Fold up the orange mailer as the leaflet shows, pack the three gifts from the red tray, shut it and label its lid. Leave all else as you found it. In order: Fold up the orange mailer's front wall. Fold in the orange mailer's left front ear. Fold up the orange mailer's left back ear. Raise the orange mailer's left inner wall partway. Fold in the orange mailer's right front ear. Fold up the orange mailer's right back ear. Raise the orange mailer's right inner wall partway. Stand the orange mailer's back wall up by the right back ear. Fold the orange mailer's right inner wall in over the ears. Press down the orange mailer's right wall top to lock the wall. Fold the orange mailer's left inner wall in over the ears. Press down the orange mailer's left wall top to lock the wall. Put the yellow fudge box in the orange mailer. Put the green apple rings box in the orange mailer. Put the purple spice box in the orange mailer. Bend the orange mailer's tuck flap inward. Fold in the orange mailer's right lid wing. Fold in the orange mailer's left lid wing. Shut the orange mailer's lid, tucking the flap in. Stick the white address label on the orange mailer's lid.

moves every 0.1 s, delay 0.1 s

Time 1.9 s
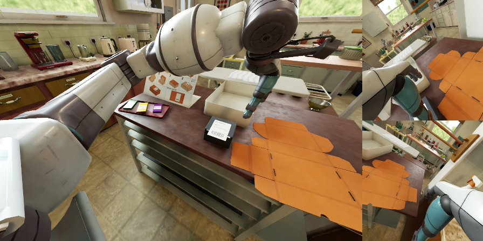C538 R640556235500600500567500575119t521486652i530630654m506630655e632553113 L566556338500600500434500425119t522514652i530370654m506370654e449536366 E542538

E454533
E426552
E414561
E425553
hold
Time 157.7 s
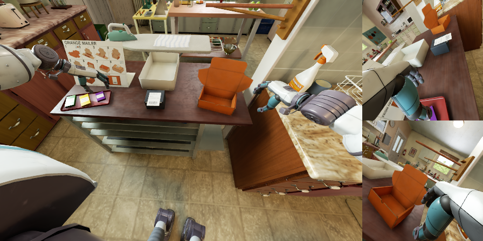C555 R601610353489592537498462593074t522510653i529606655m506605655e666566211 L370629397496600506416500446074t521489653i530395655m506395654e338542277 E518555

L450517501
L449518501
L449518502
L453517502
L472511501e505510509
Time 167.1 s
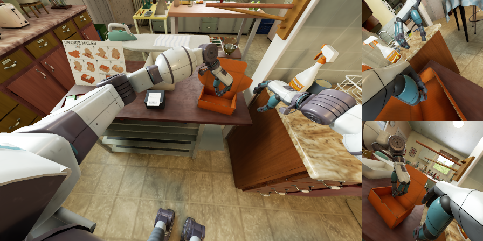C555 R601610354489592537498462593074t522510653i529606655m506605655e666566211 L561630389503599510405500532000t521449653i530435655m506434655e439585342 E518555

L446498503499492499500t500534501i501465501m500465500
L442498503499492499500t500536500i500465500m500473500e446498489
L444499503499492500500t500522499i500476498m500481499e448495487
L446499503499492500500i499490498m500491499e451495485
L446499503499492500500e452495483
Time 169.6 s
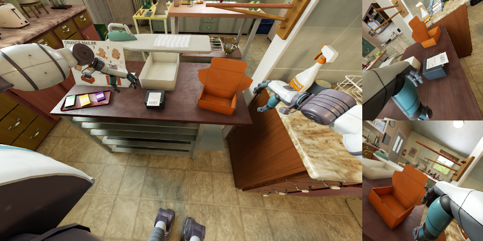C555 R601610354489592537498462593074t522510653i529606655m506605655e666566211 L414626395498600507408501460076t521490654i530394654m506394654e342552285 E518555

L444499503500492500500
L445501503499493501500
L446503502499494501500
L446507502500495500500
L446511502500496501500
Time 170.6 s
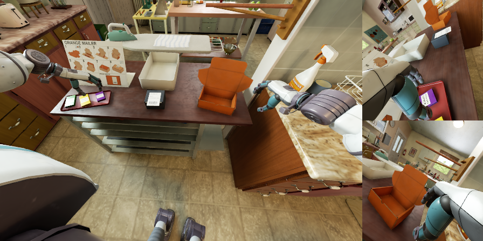C555 R601610354489592537498462593074t522510653i529606655m506605655e666566211 L355634397497600506417501445076t521490654i530394654m506394654e338544278 E518555

L449518501e507518513
L464512501
L486505501
L499501500
hold
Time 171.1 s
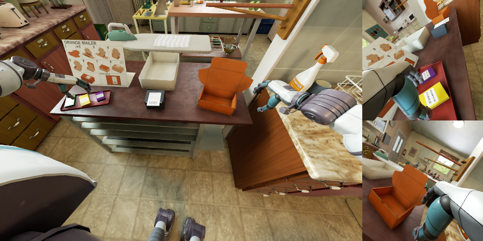C555 R601610353489592537498462593074t522510653i529606655m506605655e667565211 L334641397497600506417501445076t521490654i530394654m506394654e341552283 E518555

hold
hold
hold
L498499501
hold
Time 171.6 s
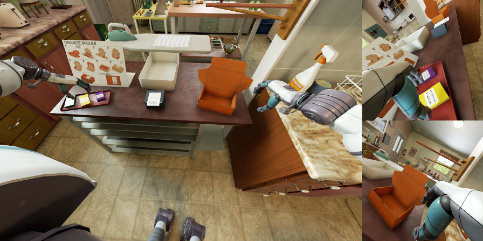C555 R601610353489592537498462593074t522510653i529606655m506605655e666566211 L334641398496600506417500445076t521490654i530394654m506394654e341551283 E518555

hold
hold
hold
L500509498500499500500
L501518496500498500500
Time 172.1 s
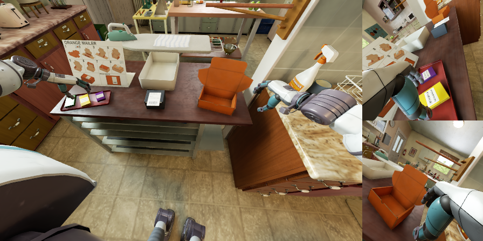C555 R601610353489592537498462593074t522510653i529606655m506605655e666566211 L334641398496600506417500445076t521490654i530394654m506394654e341552283 E518555

L501521496
L500518498
L500514500
L500511500
L500506500
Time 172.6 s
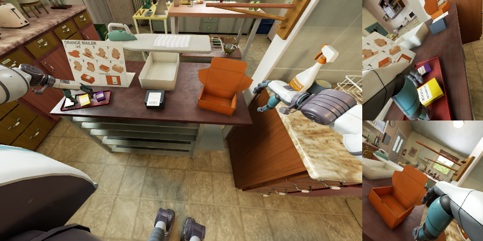C555 R601610353489592537498462593074t522510653i529606655m506605655e666566211 L334651397496600506418500443076t521490654i530394654m506394654e342555283 E518555

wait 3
Lt501499499i500503500m500502500
L500501500t501496499i500506500m500505500
Lt500495500
Lt500494500i500506500m500505500
Lt500495500i500505500m500505500
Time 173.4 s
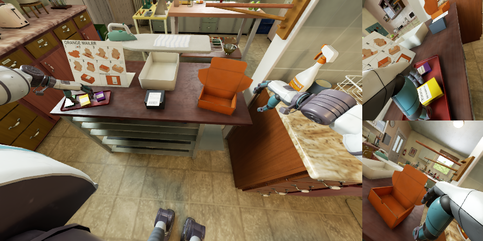C555 R601610353489592537498462593074t522510653i529606655m506605655e666566211 L334651397496600506418500443069t522487653i529397654m506398654e342556284 E518555

Lt500496500i500505500m500505500
Lt500496500i500505500m500505500
Li500505500m500505500
Lt500496500i500505500m500505500
Lt500501500i501505500m500499500
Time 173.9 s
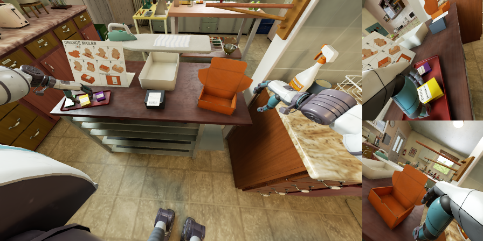C555 R601610354489592537498462593074t522510653i529606655m506605655e666566211 L334651397496600506418500443058t522481653i529401654m506404654e342556284 E518555

hold
Li500505500m500499500
hold
Li500505500
Lt500497500i500501500m500501500
Lt500493500i500502500m500502500
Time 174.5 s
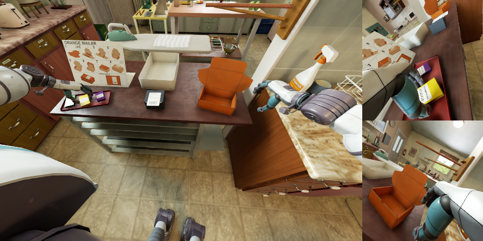C555 R601610354489592537498462593074t522510653i529606655m506605655e666566211 L334651397497600506418501443056t521482653i530406655m506404655e342556284 E518555

Lt500490499i500505499m500503499
L500501500t501490499i500506499m500503499
L500500500i500507499
Lt501490499i500508499m500505499
hold
L500499500
L500496500
L500493500
L500488500
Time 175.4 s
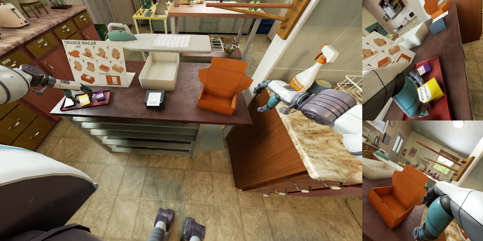C555 R601610353489592537498462593074t522510653i529606655m506605655e666565211 L334650396496600506418500443052t522479653i530407654m506407654e342555283 E518555

L500486500
L500490500
hold
hold
hold
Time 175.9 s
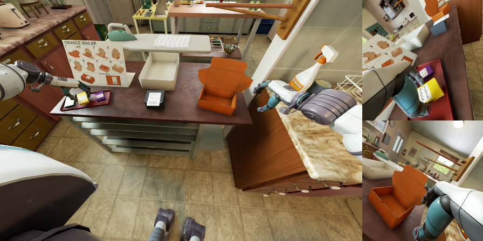C555 R601610354489592537498462593074t522510653i529606655m506605655e666566211 L334646397496600506418500443052t522479653i530407654m506407654e341553283 E518555

L518487499
L538475499
L546468498
L547470498
L546471499
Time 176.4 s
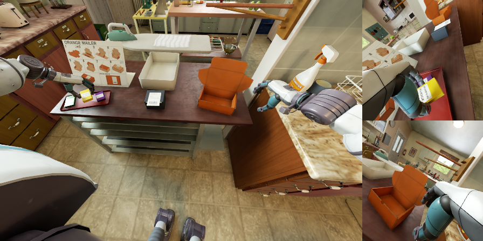C555 R601610354489592537498462593074t522510653i529606655m506605655e666566211 L347638396495600506418499443052t522479653i530407654m506407654e339545278 E518555

L545474500500501499500
L546479499500502499500
L549484498500504499500
L551490499500506499500
L553497499500507499500
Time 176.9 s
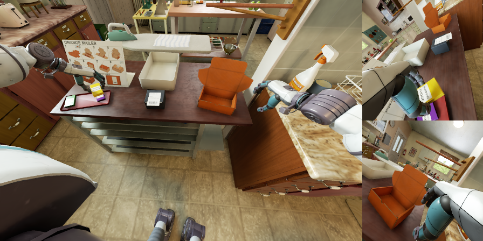C555 R601610353489592537498462593074t522510653i529606655m506605655e666566211 L373625396496600506416499446052t522479653i530407654m506407654e337539275 E518555

L553501498500507499500
L553502498500507499500
L553501498501507499500
L554501498501508499500e508516515
L553501497500508500500
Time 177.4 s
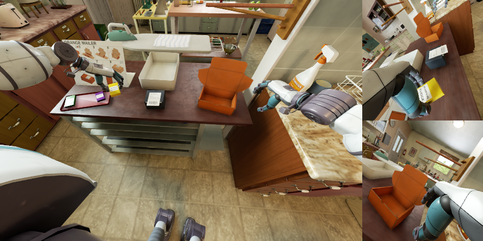C555 R601610353489592537498462593074t522510653i529606655m506605655e666566211 L402625395497600507410500457052t522479653i530407654m506407654e340547281 E518555

L553500498500507500500
L553501498500507499500
L554501498500508499500
L554502498500508499500
L553501498501507500500
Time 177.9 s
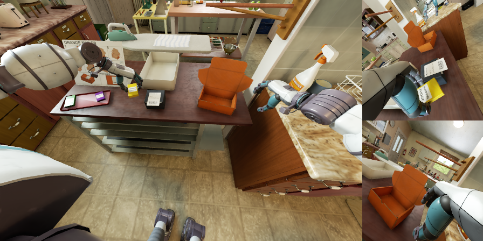C555 R601610353489592537498462593074t522510653i529606655m506605655e666565211 L428625394498600507405500469052t522479653i530407654m506407654e347558291 E518555

L553501498501507500500t500489499m500503500
L554501497500507500500e523518525
L554501497500507499500
L553501498501508499500
L553502498501508500500
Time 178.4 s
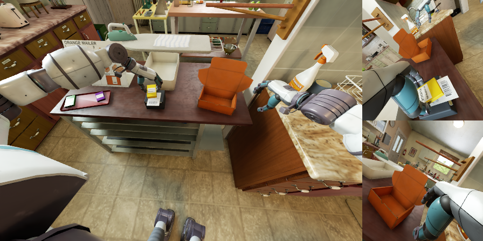C555 R601610354489592537498462593074t522510653i529606655m506605655e666565211 L460626393499600508401501484052t521479653i530407654m506406655e359569305 E518555

L553501498500507500500
L553501498500507500500e533514526
L553501497501507500500e535512525
L554500497501507500500e537512524
L553501497500507499500e539512523
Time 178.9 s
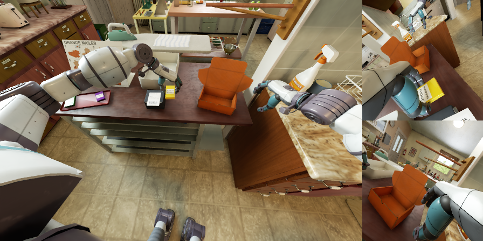C555 R601610353489592537498462593074t522510653i529606655m506605655e666566211 L489628392500600509400500498052t521479653i530407654m506406655e377579319 E518555

L553502498500508499500e540511523
L553501498501508500500
L553501497501507500500
L553500497501507500500
L553500498501507500500
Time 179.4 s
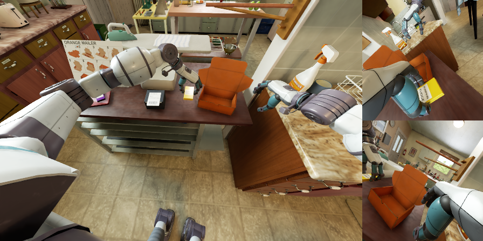C555 R601610353489592537498462593074t522510653i529606655m506605655e666565211 L515628391501600509401500511052t521479653i530407654m506406655e399584331 E518555

L553501498501507500500
L553502497500507499500e548501514
L553501497500508499500e548498513
L553501498501507500500
L549502497501506500500
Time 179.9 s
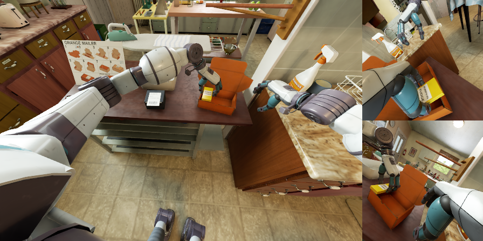C555 R601610354489592537498462593074t522510653i529606655m506605655e666566211 L544629390503600509403501524052t521479653i530407654m506406655e426586340 E518555

L531499498501504500500
hold
hold
L497500500
hold
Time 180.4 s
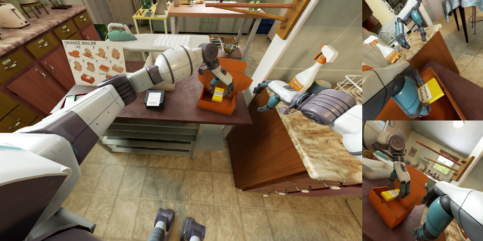C555 R601610354489592537498462593074t522510653i529606655m506605655e666566211 L561630389503599510405500532052t521479653i530407654m506406655e439586342 E518555

hold
L502500500
hold
hold
hold
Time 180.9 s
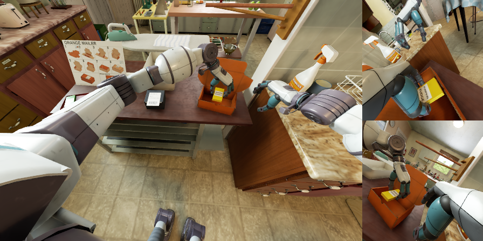C555 R601610354489592537498462593074t522510653i529606655m506605655e666566211 L561630389503599510405500532052t521479653i530407654m506406655e439586342 E518555

L502505506
L504511512
L504518511
L502522507
L501527502
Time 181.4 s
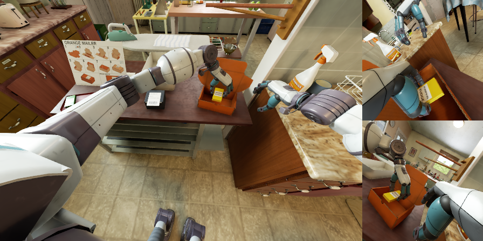C555 R601610354489592537498462593074t522510653i529606655m506605655e666566211 L562634393503599509405500532052t521479653i530407654m506406655e442588342 E518555

L500528500
L499527499e501509496
L500523500e501506497
L500517500
L500512500
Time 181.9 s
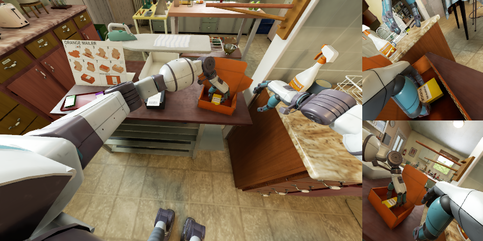C555 R601610354489592537498462593074t522510653i529606655m506605655e666566211 L562648394503599510405500532052t521479653i530407654m506406655e444593339 E518555

L500506500
hold
hold
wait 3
L499499500
hold
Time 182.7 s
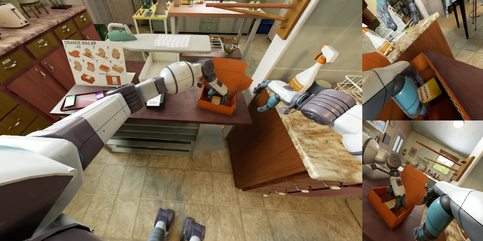C555 R601610354489592537498462593074t522510653i529606655m506605655e666566211 L562652394503599510405500532052t521479653i530407654m506406655e445594338 E518555

hold
hold
Lt500495500i500503500m500502500
Lt499500500i500501500m500501500
Lt500501500i500499500m500499500
hold
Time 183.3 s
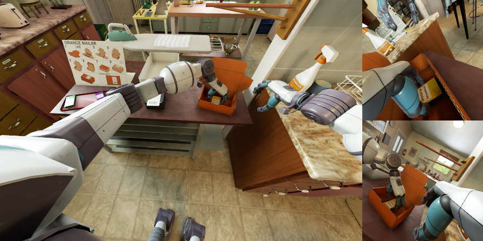C555 R601610354489592537498462593074t522510653i529606655m506605655e666566211 L562652394503599510405500532054t521480654i530407655m506406655e444594338 E518555

Lt501500500i500499500m500498500
Lt500501500i500499500
Lt500505500i500495500m500495500
Lt500508500i500491500m500492500
Li500491500m500492500
hold
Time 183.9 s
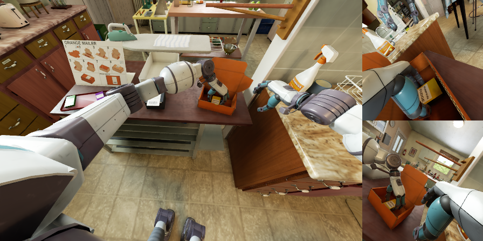C555 R601610354489592537498462593074t522510653i529606655m506605655e666566211 L562652394503599510405500532065t521486654i530401655m506400655e445594338 E518555

hold
Lm500499499
hold
L500499500
L500497500
L500494500t500499500
L500487500500501500500
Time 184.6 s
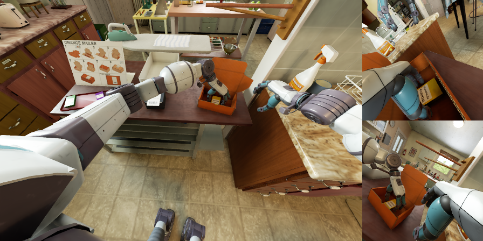C555 R601610354489592537498462593074t522510653i529606655m506605655e666566211 L562651394503599510405500532075t521490654i530395655m505395654e444594339 E518555

L500479500
L499470500
L495464500500499500500
L486465501500498500500
L473473500500497500500e471488503
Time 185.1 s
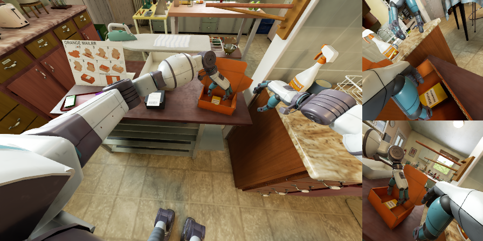C555 R601610354489592537498462593074t522510653i529606655m506605655e666566211 L561638394504599510405500532074t521489653i530395655m505395654e442589341 E518555

L461483500500496500500e461492499
L451491502499496500500e454496494
L446497502499495500500e451499490
L444499501499494500500e450499487
L444499501499494500500e451497485
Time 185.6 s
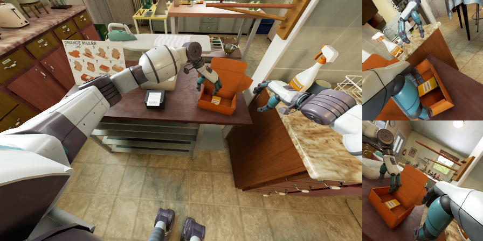C555 R601610353489592537498462593074t522510653i529606655m506605655e666566211 L540629394503599511403500525074t521489654i530395655m505395654e421586339 E518555

L445499502499495500500e453496484
L445500501499495500500e455495483
L445499501499494500500
L445498502499494500500
L444499501499495501500
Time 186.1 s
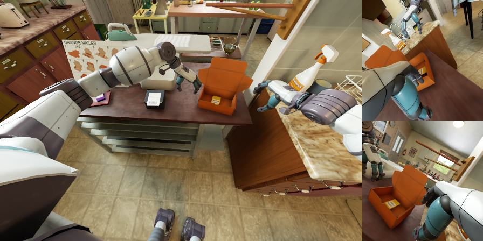C555 R601610353489592537498462593074t522510653i529606655m506605655e666565211 L509628394502599510401501514074t521489654i530395655m505395654e394583329 E518555

L444499502499495501500
L445498502499494500500e462485477
L445499502499494500500e463483477
L445499501499494500500
L445500500499494501500
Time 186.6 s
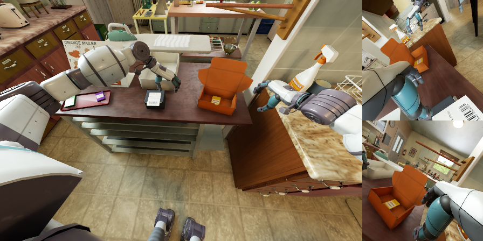C555 R601610354489592537498462593074t522510653i529606655m506605655e666566211 L479627395501600510400501503074t521489654i530395655m505395654e373577317 E518555

L445497502500494501500
L445498502500495500500
L444500501499495500500
L444499501499494500500e475478476
L445499501500494500500
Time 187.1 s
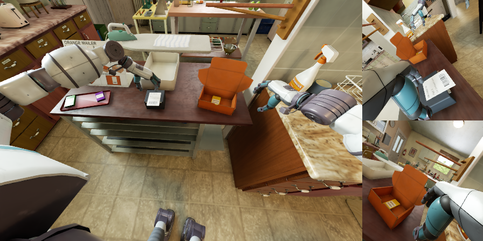C555 R601610353489592537498462593074t522510653i529606655m506605655e666565211 L449627395500600509400501493074t521489654i530395655m505395654e357569302 E518555

L445498502500494501500
L445499501499494501500
L444498502499494500500
L444499501500495500500
L445499501500495501500
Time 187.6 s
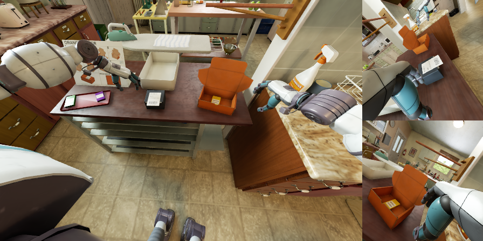C555 R601610353489592537498462593074t522510653i529606655m506605655e666566211 L421626395499600508402500482074t521489654i530395655m505395654e346557290 E518555

L445499501499494501500
L445499501499494500500
L445499501500494500500
L444499501500494501500
L444500501499495501500
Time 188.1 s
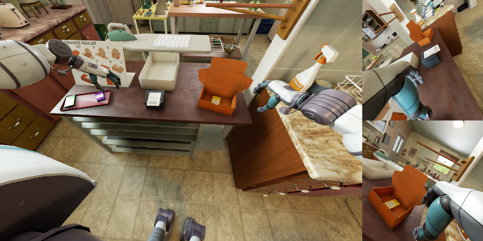C555 R601610353489592537498462593074t522510653i529606655m506605655e666566211 L388625396499600508404501471074t521489654i530395655m505395654e340548282 E518555

L445502501499496500500
L446505501500496500500
L446509501500497501500
L446513500
L447515500
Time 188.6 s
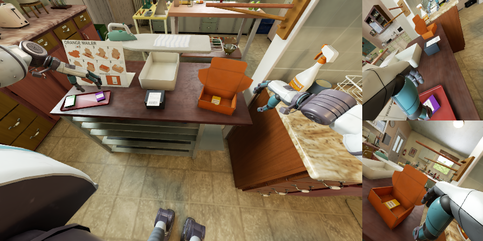C555 R601610353489592537498462593074t522510653i529606655m506605655e666566211 L358627396498600507407501464074t521489654i530395655m505395654e339546280 E518555

L447517500e507515513
L447517501
L448516502
L455515500
L467511500
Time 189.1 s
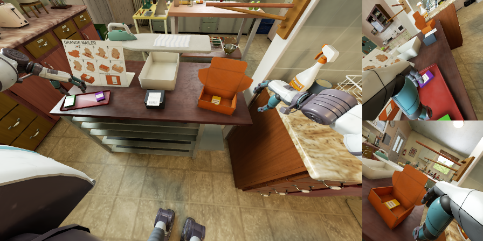C555 R601609353489592537498462593074t522510653i529606655m506605655e666565211 L329635396499600507407501464074t521489654i530395655m505395654e344556288 E518555

L475508501
L478506501
L479506501
L487505501
hold
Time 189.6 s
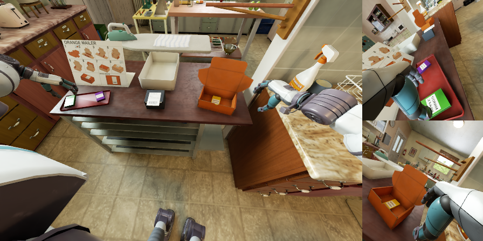C555 R601609353489592537498462593074t522510653i529606655m506605655e666565211 L313639396499600508407502463074t521489654i530395655m505395654e356564303 E518555

hold
hold
hold
L500509496500499501500
L500519491501498502500
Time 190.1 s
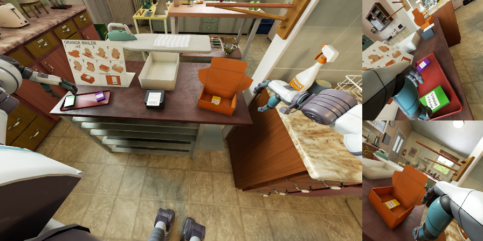C555 R601609353489592537498462593074t522510653i529606655m506605655e666565211 L312640396498600507407500464074t521489654i530395655m505395654e358564306 E518555

L499521491
L500517496
L502513501
L504508503
L505505502
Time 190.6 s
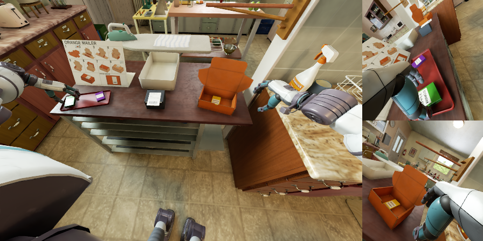C555 R601609353489592537498462593074t522510653i529606655m506605655e667565211 L312648393496600508408499462075t522490653i530395655m505395654e354568299 E518555

L507506502
L506505503t500495500
L505505503
L503506502t500492500
L500505500t500496500
